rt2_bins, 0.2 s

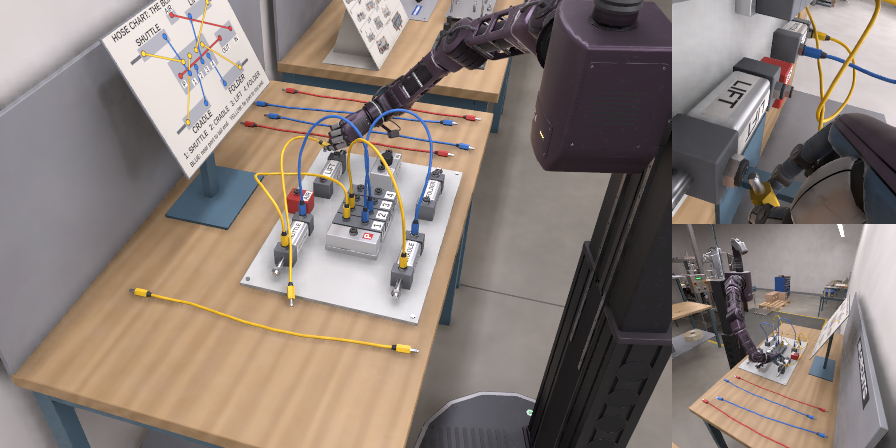R 496 -448 947, 86 -16 -49, 24 97 9, 4, tips 18 26 105, 18 47 106, 5 38 52, -8 37 47, -18 35 43. Base. Camera 392 937 1839, 5 -77 -64, -100 -6 -1

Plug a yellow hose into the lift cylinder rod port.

0 128 128 128 128 128 128 255 128 128 128 128 128 128 128 128 128 128 128 128 128 128 128 128 128 128
